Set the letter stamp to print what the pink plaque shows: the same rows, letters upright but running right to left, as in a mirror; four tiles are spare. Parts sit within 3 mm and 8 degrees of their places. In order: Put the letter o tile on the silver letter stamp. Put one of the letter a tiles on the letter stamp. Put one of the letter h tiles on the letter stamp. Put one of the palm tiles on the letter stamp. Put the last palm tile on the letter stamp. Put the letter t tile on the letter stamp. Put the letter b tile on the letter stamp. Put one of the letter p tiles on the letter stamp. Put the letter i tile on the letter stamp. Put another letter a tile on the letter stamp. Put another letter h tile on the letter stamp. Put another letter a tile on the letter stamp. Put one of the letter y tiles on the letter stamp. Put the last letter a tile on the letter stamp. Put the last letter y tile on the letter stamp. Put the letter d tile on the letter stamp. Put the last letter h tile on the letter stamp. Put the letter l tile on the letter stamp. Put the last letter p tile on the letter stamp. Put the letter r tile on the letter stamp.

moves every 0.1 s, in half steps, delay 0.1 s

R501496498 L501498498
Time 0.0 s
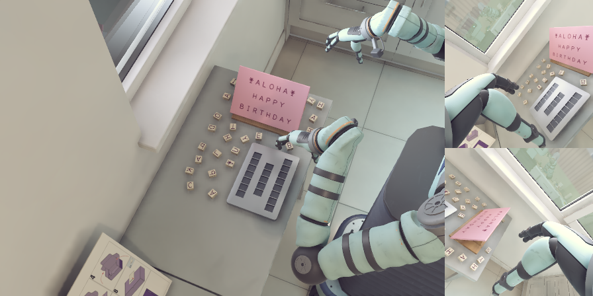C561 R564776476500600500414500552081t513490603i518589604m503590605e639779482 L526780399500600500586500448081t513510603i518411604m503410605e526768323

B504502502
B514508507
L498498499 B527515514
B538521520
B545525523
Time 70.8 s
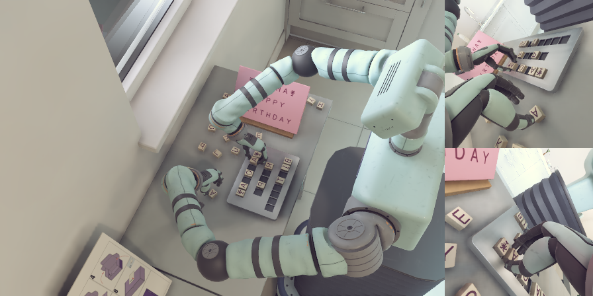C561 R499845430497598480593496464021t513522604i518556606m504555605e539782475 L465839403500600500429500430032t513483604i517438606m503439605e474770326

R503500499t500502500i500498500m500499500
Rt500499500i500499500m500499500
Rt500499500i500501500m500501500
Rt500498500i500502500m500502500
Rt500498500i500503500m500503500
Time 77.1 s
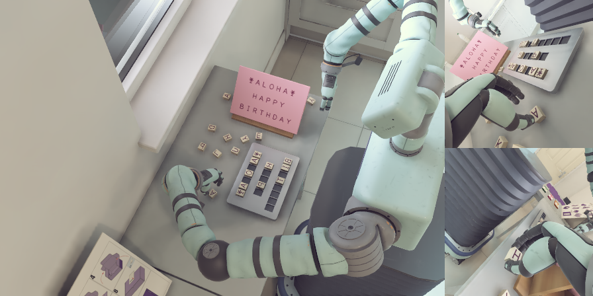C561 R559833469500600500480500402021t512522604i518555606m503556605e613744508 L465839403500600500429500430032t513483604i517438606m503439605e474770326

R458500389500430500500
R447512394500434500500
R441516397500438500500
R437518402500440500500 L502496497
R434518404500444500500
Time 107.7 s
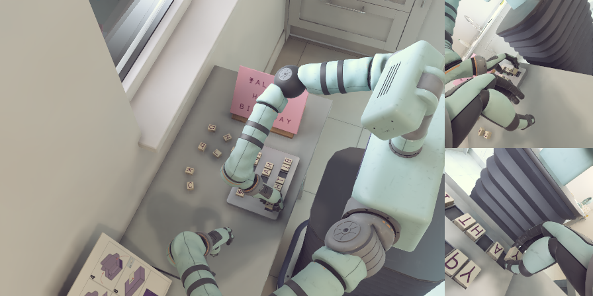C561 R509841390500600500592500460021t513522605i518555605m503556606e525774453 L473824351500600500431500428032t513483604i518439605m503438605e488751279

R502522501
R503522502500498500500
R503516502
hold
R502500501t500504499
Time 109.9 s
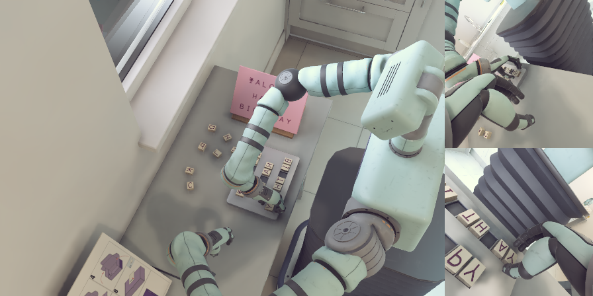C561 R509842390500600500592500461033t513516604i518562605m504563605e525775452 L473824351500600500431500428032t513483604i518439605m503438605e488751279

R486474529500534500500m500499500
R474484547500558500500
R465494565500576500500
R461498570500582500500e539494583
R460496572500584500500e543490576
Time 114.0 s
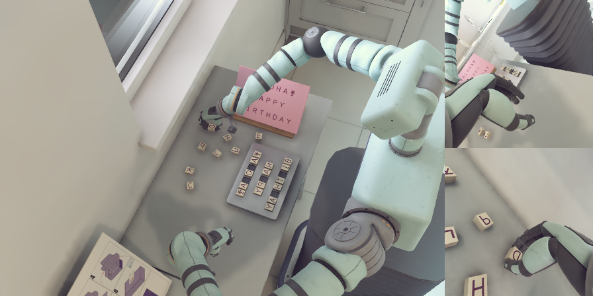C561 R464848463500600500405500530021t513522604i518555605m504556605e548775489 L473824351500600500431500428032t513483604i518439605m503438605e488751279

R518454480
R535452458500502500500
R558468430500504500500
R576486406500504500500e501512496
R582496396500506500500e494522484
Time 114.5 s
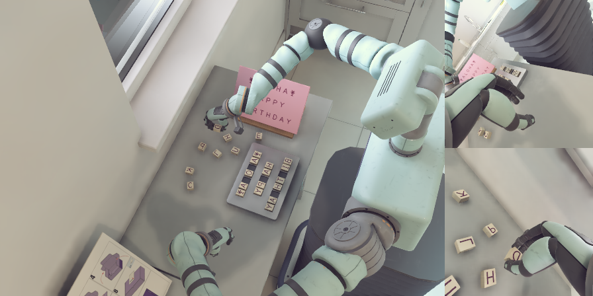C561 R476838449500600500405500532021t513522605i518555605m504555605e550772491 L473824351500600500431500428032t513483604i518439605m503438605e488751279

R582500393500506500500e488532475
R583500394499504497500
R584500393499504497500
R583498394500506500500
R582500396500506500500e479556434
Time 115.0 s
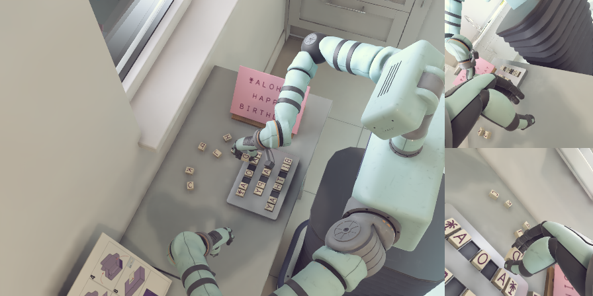C561 R496838422500600500407500537021t513522605i518555605m504555605e546785480 L473824351500600500431500428032t513483604i518439605m503438605e488751279

R573502409e483552431
R561506425500502500500e494550436
R545510446500504500500e499540450
R530508465
R516504482
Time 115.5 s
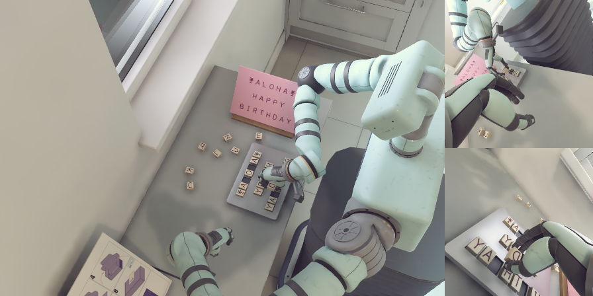C561 R512840401499600500408499540021t513522605i518555605m504555605e544797465 L473824351500600500431500428032t513483604i518439605m503438605e488751279

hold
hold
hold
R501510503498498499500
R502524504500496500500
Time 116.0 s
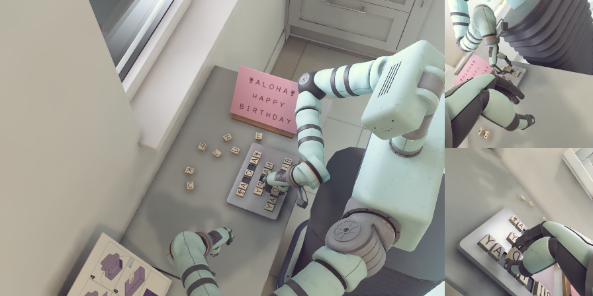C561 R513842400500600500408500540021t513522605i518555605m504555605e544797465 L473824351500600500431500428032t513483604i518439605m503438605e488751279

R502522504500496500500
R502514501
R502508501
Rt501504499i500498500m500499500
Rt500501500i500499500
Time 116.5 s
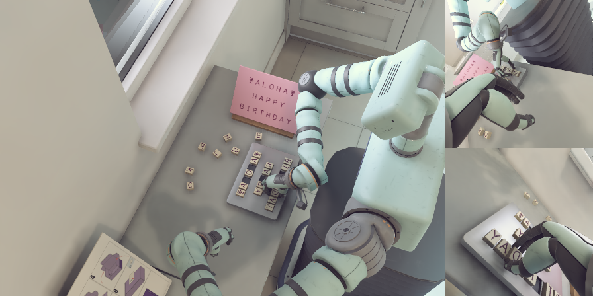C561 R513846400500600500407500538021t513522605i518555605m504555605e545797465 L473824351500600500431500428032t513483604i518439605m503438605e488751279

Rt500499500i500501500m500501500
Rt500499500
Rt500498500i500503500m500502500
Rt500497500i500503500m500503500
Rt500495500i500505500m500505500
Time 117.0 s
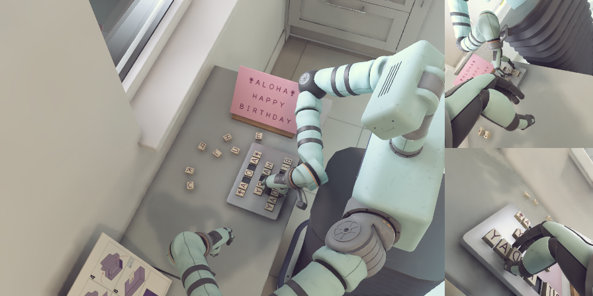C561 R513846400500600500407500538025t513520605i518557605m504557605e545797465 L473824351500600500431500428032t513483604i518439605m503438605e488751279

Rt500495500i500505500
Rt500495500i500505500
hold
Rm500501500
Rt500501500
hold
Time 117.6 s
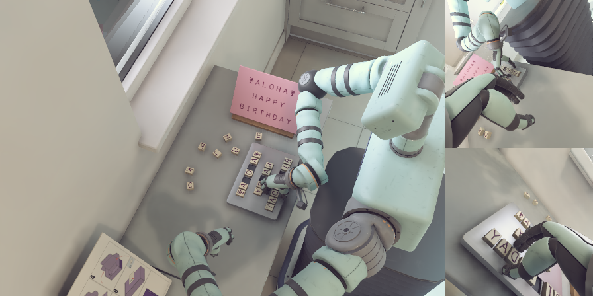C561 R513846400500600500407500538035t513515605i518562605m504561605e545797465 L473824351500600500431500428032t513483604i518439605m503438605e488751279

R502494501t500503500m500501500
R502486501t500505500i500498500m500499500
R502474501t500502500i500499500m500501500
R501466503
R490466520502492501500m500501500
R474472543500480500500e487442556
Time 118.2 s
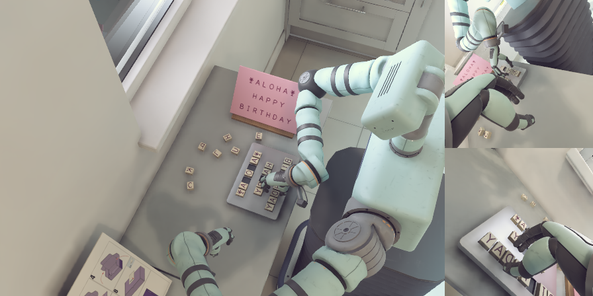C561 R512841401500600500407500537032t513518605i518562605m504562605e544795468 L473824351500600500431500428032t513483604i518439605m503438605e488751279

R455486573500466500500e500414588
R438494598500456500500e520402604
R432496608500450500500e535402597
R432496608500450500500e540412578
R431496606498450499500e535420556
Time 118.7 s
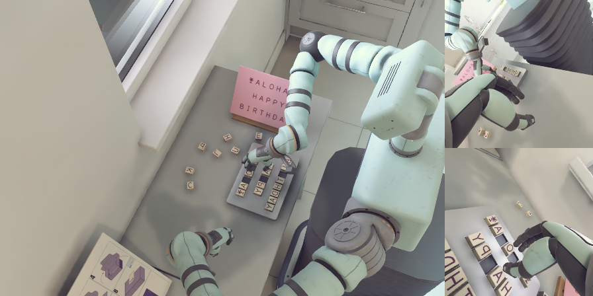C561 R497839424501600501400501500032t513517605i518562605m504562605e549770492 L473824351500600500431500428032t513483604i518439605m503438605e488751279

R432496604498450499500e521424538
R440496592499456502500e503432517
R450498577499464502500e484438499
R463496557499474502500e474446488
R476496537499482502500
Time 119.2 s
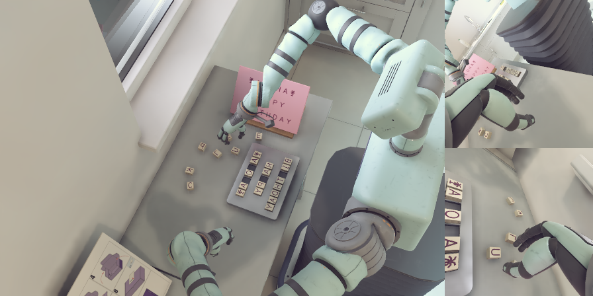C561 R480839449501600501408501461032t513517605i518562605m504562605e549752495 L473824351500600500431500428032t513483604i518439605m503438605e488751279

R488496518
hold
hold
hold
hold
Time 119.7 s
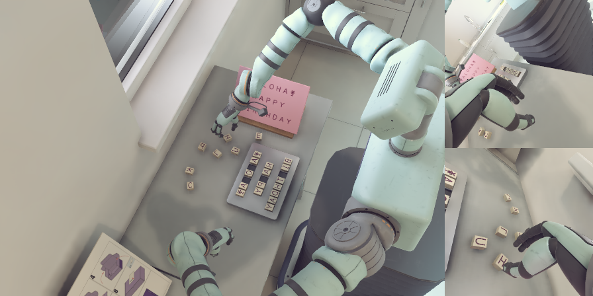C561 R477839453500600500410500456032t513517605i518562605m504562605e547749494 L473824351500600500431500428032t513483604i518439605m503438605e488751279

hold
hold
R504498498
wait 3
R502522501
R502544501
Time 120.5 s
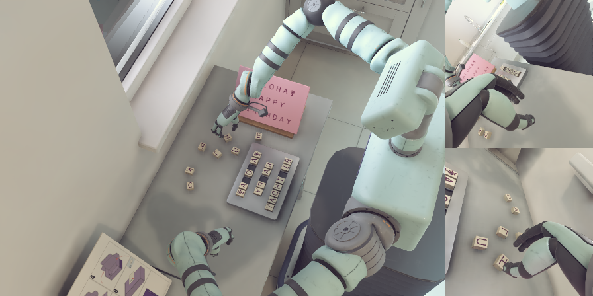C561 R477839453500600500410500456032t513517605i518562605m504562605e547751494 L473824351500600500431500428032t513483604i518439605m503438605e488751279

R502542501
R502530501t500503500i500498500m500497500
R503520499t500505500i500495500m500492500
R504510501t500505500m500495500
R503502499t500505500i500495500m500495500
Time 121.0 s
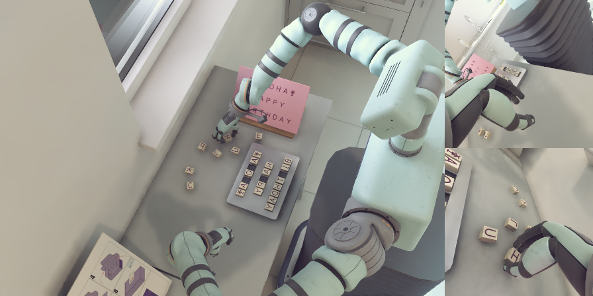C561 R477849453500600500410500456025t513521605i518559605m504557605e546758493 L473824351500600500431500428032t513483604i518439605m503438605e488751279

Rt500505500i500495500m500498500
Rt500499500i500498500m500499500
Rt500504498m500499499
R504492501
R504484501t500506499i500498500m500498500
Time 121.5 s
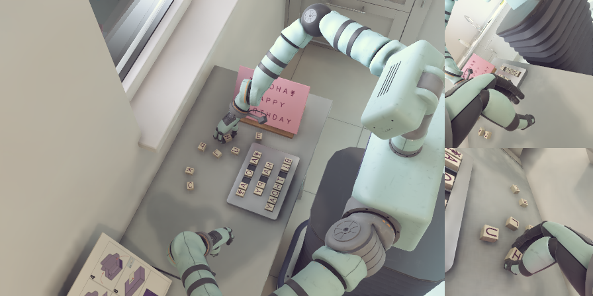C561 R477849453500600500410500456021t513522604i518556606m504556605e546758493 L473824351500600500431500428032t513483604i518439605m503438605e488751279

R503474499i499497499
R505466496500502500500
R511456479500512500500m500497499
R518452454500524500500
R528468428501542498500
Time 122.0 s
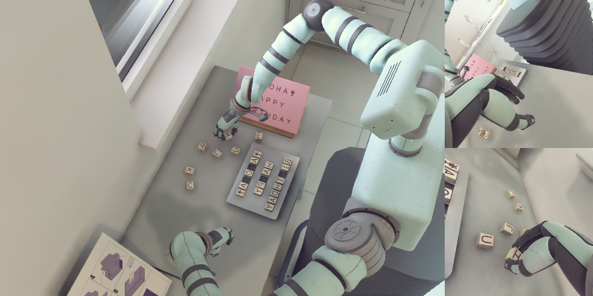C561 R479841450500600500407501462021t513522605i517556605m503555606e550757496 L473824351500600500431500428032t513483604i518439605m503438605e488751279

R534488408500558500500
R536496397499566502500
R534498396499566502500e451568432
R531502408502558501500e448558423
R529506423502550501500e458554422
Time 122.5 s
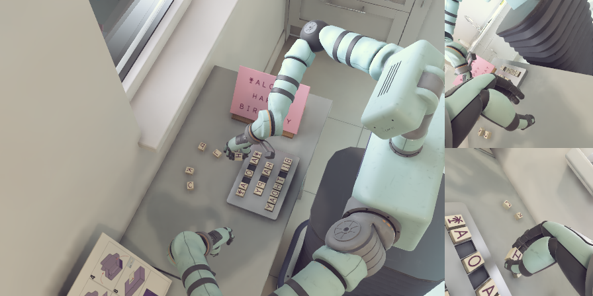C561 R487839424500600499401501516021t513522605i517556605m503555606e542775483 L473824351500600500431500428032t513483604i518439605m503438605e488751279

R523508443502536501500
R516508465502522501500
R510504485500512500500
hold
hold
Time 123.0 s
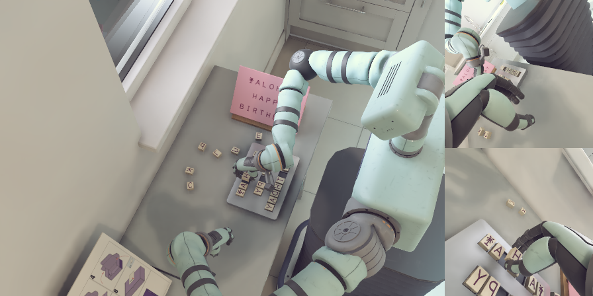C561 R491841412500600500408500540021t513522605i517556605m503555606e538782472 L473824351500600500431500428032t513483604i518439605m503438605e488751279

R502498501
hold
hold
hold
R502498504
hold
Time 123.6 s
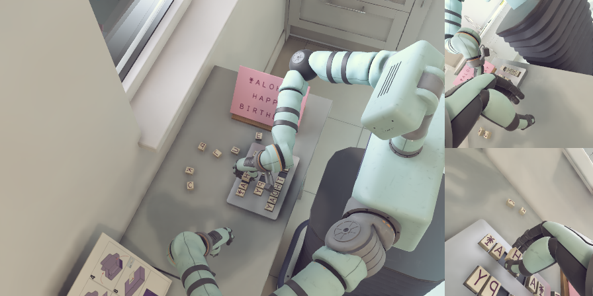C561 R491841413500600500408500540021t513522605i517556605m503555606e538782473 L473824351500600500431500428032t513483604i518439605m503438605e488751279

hold
R502496501
hold
R502504501500498500500
R502518501500492500500
R502522501500490500500
R501518503
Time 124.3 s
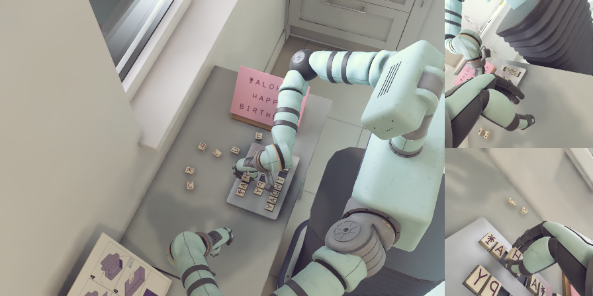C561 R491844413500600500407500536021t513522605i517556605m503555606e539783473 L473824351500600500431500428032t513483604i518439605m503438605e488751279

R502510501
R503504499
Rt500502500i500499500m500499500
R503498502t500501500i500501500m500500501
Rt500499500m500501500
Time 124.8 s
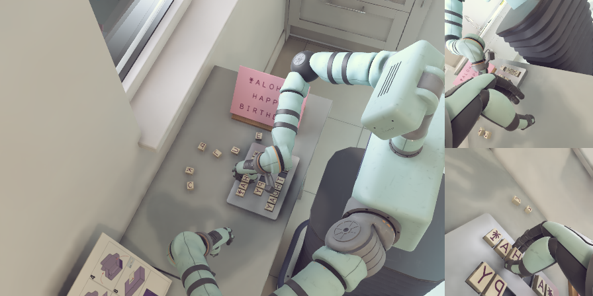C561 R491846413500600500406500535021t513522605i517556605m503555606e539784473 L473824351500600500431500428032t513483604i518439605m503438605e488751279

Rt500498500i500502500m500502500
Rt500498500i500502500m500503500
Rt500497500i500503500m500504500
Rt500495500i500504500m500507500
hold
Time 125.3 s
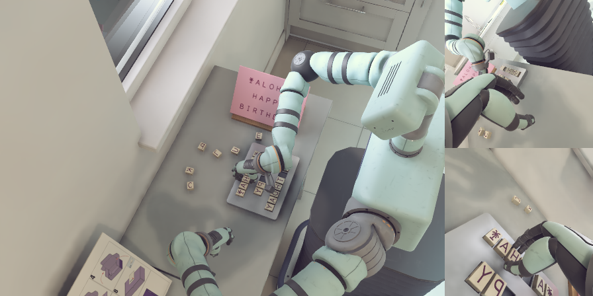C561 R491846413500600500406500535027t513519605i517559605m503558605e539784473 L473824351500600500431500428032t513483604i518439605m503438605e488751279

Rt500496500i500503500m500505500
Rt500497499
Rt500499500i501502500
Rt500501500
R502496501t500502500m500500499
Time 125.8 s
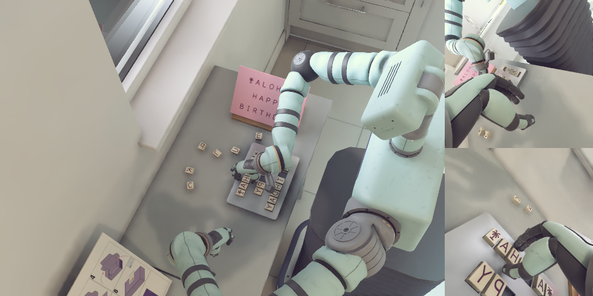C561 R491846413500600500406500535035t513515604i518563605m503564605e539784473 L473824351500600500431500428032t513483604i518439605m503438605e488751279

R502490501m500499500
R503480499i500499500
R503468499m500498500
R493464510500504500500e493478507
R479470529500512500500m500499500e493476510
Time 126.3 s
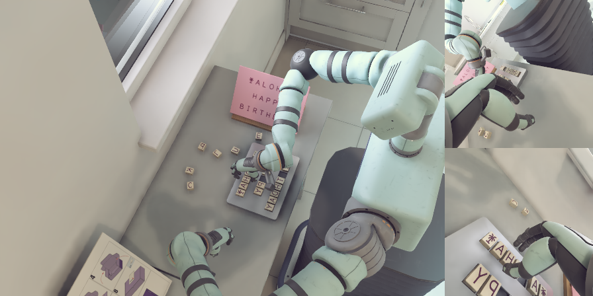C561 R490841414500600500407500536033t513517604i518562605m503562605e538781474 L473824351500600500431500428032t513483604i518439605m503438605e488751279

R457480551500524500500e497480512
R434488576499534502500e497484508
R428494585501536503500e497486505
R437498578502534501500
R452500559500528500500
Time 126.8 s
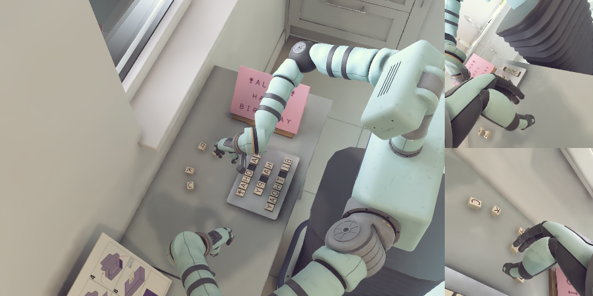C561 R474838432500600500421500562033t513517604i518562605m503562605e537777476 L473824351500600500431500428032t513483604i518439605m503438605e488751279

R467498540500518500500
R481498526501510503500
hold
R501496503502502501500
hold
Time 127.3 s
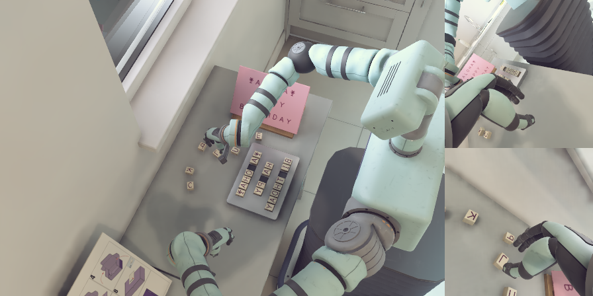C561 R468839438500600500428500569033t513517604i518562605m503562605e536777475 L473824351500600500431500428032t513483604i518439605m503438605e488751279

hold
R502522504
R501546506
R502544504
R502530501t500502500i500498500m500498500
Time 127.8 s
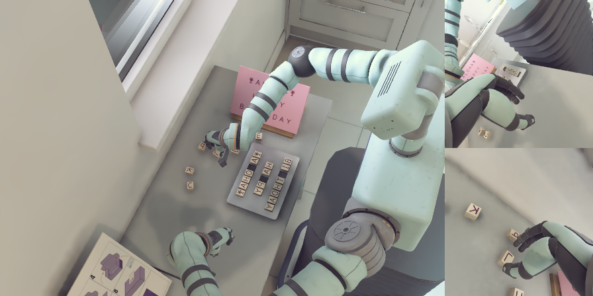C561 R468846439500600500428500569033t513517604i518562605m503562605e537781473 L473824351500600500431500428032t513483604i518439605m503438605e488751279

R502518501t500508500i500492500m500492500
R504510501t500502500i500499500m500499500
R504504501t500504500i499498500m500499500
Rt500503500i500496500m500496500
Rt500504500i500495500m500495500
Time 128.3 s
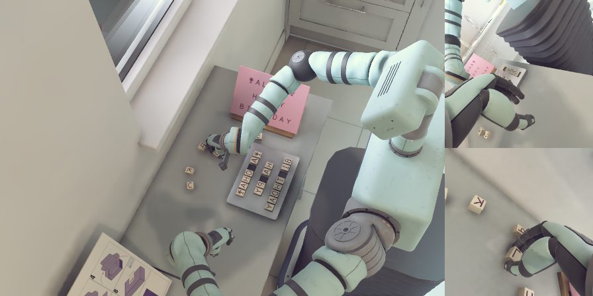C561 R468850439500600500428500569022t513522605i518556606m503556605e537782472 L473824351500600500431500428032t513483604i518439605m503438605e488751279

R502494501t500499500i500495500m500495500
R502490501t500504499i500499499m500500499
R502484501i500499499e496488502
R502474501t500507499i500498500m500500499e494484506
R504464501500498500500i500497500e498482511
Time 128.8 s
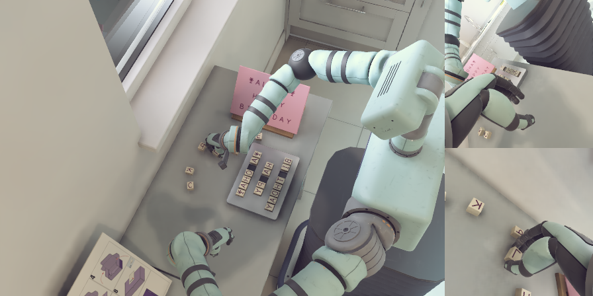C561 R468847439500600501428500569021t513522604i518556605m503556605e537780473 L473824351500600500431500428032t513483604i518439605m503438605e488751279

R508454498500484500500m500498500e504476524
R512450496500464500500e512468536
R520470491500442500500e524472547
R525488490498424499500e531474551
R527496489498414499500e534474551
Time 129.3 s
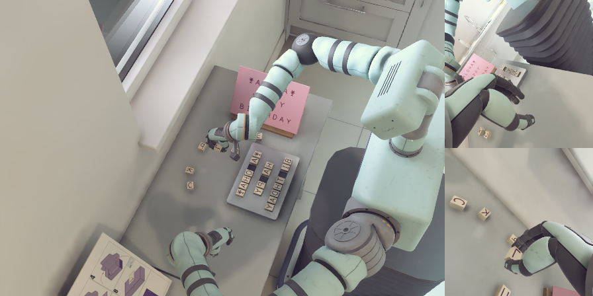C561 R472838437500600501406500533021t513523605i518556606m503556605e542773483 L473824351500600500431500428032t513483604i518439605m503438605e488751279

R527498489500412500500e529470543
R528498487500412500500e521462533
R528498487498412499500
R528498487497412498500
R528498487497414498500e467414488
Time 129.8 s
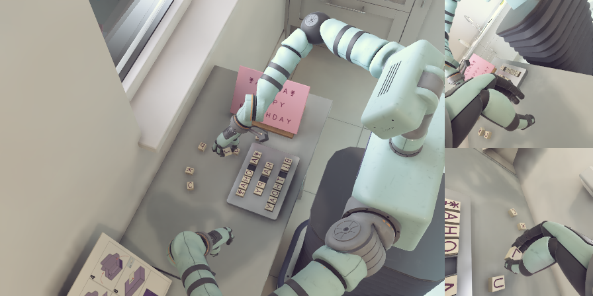C561 R480839433501600501417501444021t513523605i518556606m503556605e546761491 L473824351500600500431500428032t513483604i518439605m503438605e488751279

R522496493500424500500e467434481
R512494496501438503500e499506497
R515496491500438500500e519558508
R525498490498426499500e514570500
R529498488498416499500e498556484
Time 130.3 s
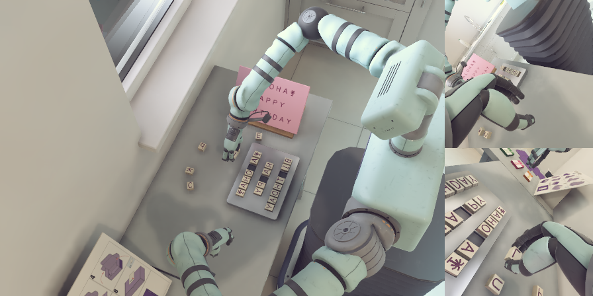C561 R484838431500600501462501407021t513523605i518556606m503556605e545762490 L473824351500600500431500428032t513483604i518439605m503438605e488751279

R528496487498412499500e483538472
R526496486498414499500e470524461
R526498486500414500500e463516454
R526498486502412501500e459508449
R527498489502412501500t501505499i499496499e458504447
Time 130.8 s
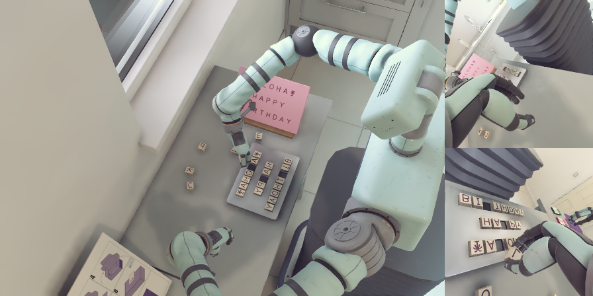C561 R491838427500600500544500410021t513523605i518556606m503556605e537769480 L473824351500600500431500428032t513483604i518439605m503438605e488751279

R527498489501416498500e461500446
R523502491503426499500
R520508491503438499500
R514508493502454501500
R509508497502470501500
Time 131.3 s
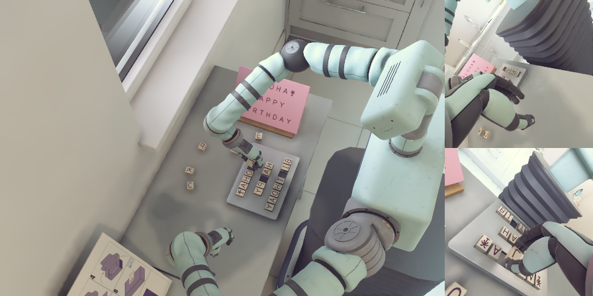C561 R496840424500600500589500455021t513523605i517556606m503556605e530770469 L473824351500600500431500428032t513483604i518439605m503438605e488751279

hold
hold
R503500502500500500500
R503512502500496500500
R503522502500492500500
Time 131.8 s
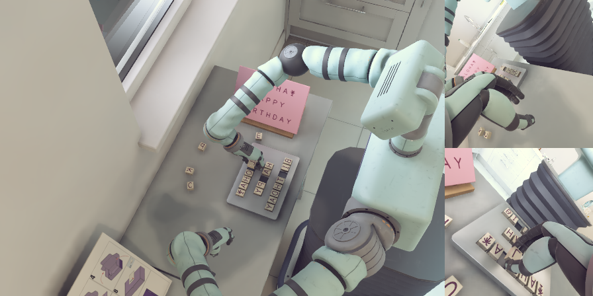C561 R497842424500600500592500461021t513523605i517556606m503556605e530771467 L473824351500600500431500428032t513483604i518439605m503438605e488751279

R503520502
R502514501
R502508501
Rt500504499i500497499
Rt500501500i500499500m500499500
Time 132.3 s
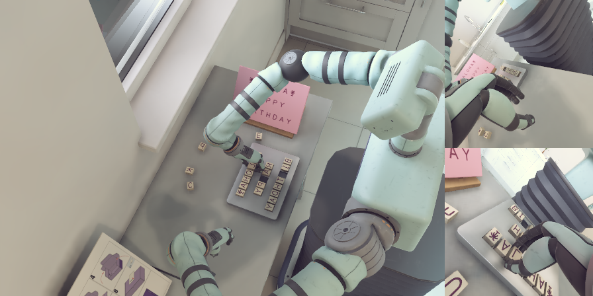C561 R497846425500600500593500463021t513522605i517556606m503556605e530774465 L473824351500600500431500428032t513483604i518439605m503438605e488751279

Rt500499500i500501500m500501500
Rt500499500i500502500m500502500
Rt500498500i500502500m500503500
Rt500497500i500503500m500503500
Rt500494500i500506500m500504500
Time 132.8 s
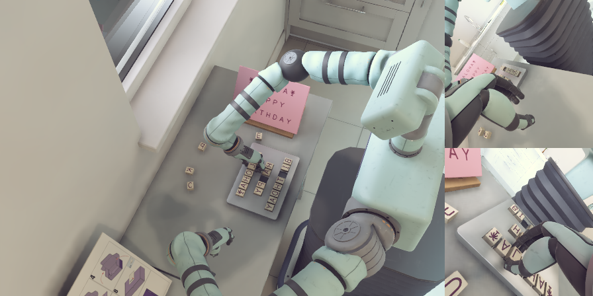C561 R497846425500600500593500463025t513520605i517558606m503559605e530774465 L473824351500600500431500428032t513483604i518439605m503438605e488751279

Ri500506500
Rt500496500
Rt500499500
hold
Rt500501500i500501499
Ri500500499
R504494501i500499500
R504486501
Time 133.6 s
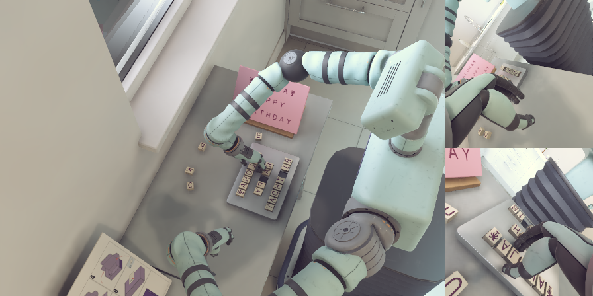C561 R497846425500600500593500463034t513516605i518563605m503562605e530774466 L473824351500600500431500428032t513483604i518439605m503438605e488751279

R502474501i500498501
R501466503500502500500i500499500
R498462503499514502500
R490460508499532502500
R477460521496554502500e514476538
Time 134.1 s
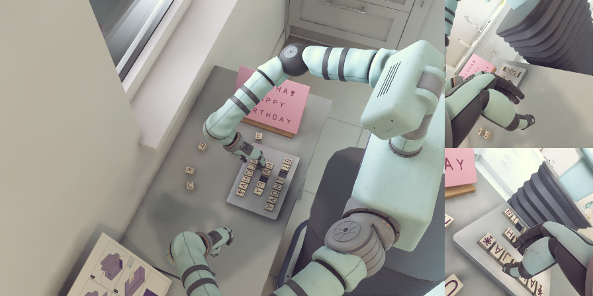C561 R496838425499600500590501456033t513517605i517562605m503562605e531769471 L473824351500600500431500428032t513483604i518439605m503438605e488751279

R467460533495570504500e523476549
R459470545495578504500e532488550
R453486553495580504500e534498543
R445500555497578505500
R437510552497578508500
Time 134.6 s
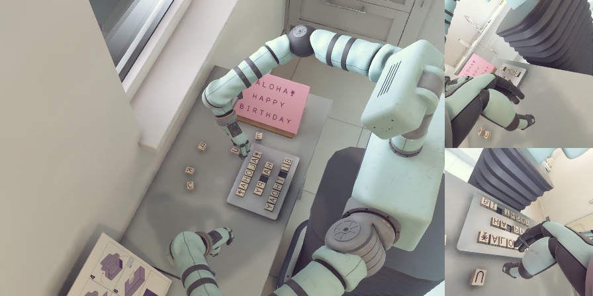C561 R484832436495600498540500409033t513517605i517562605m503562605e538765483 L473824351500600500431500428032t513483604i518439605m503438605e488751279

R430518545499578509500
R424520536500576507500
R426520521501570506500e488508485
R434518510503558507500e481502478
R450510501503542507500
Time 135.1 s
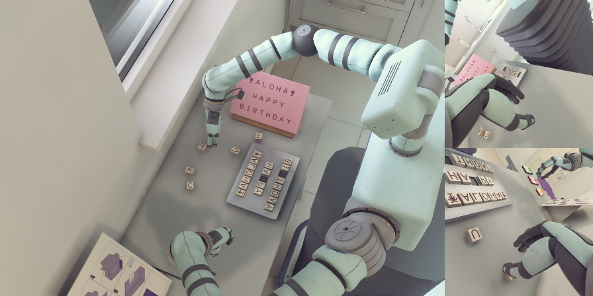C561 R464837446491600503472500404033t513517605i517562605m503562605e538768481 L473824351500600500431500428032t513483604i518439605m503438605e488751279

R466504494502528504500
R484502495501514503500
hold
R503498499
hold
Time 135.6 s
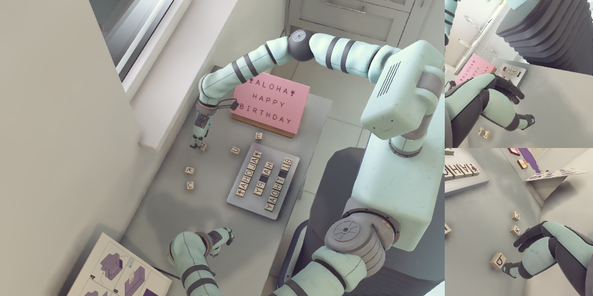C561 R457839445489599505455500411033t513517605i517562605m503562605e536768479 L473824351500600500431500428032t513483604i518439605m503438605e488751279

R503500499
R502522501
R502542504
R503542502
R504530501t500503500i500497500m500497500
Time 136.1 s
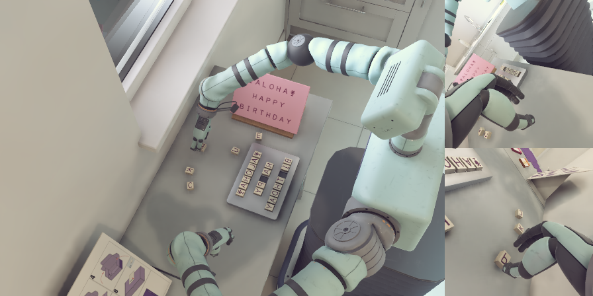C561 R457845446489599505455500411033t513517605i517562605m503562605e536774476 L473824351500600500431500428032t513483604i518439605m503438605e488751279

R504518501t500506500i500495500m500495500
R503508502m500495500
R502502501t500505500i500495500m500494500
R503498499t500505500i500495500m500495500
Rt500501500i500499500m500499500
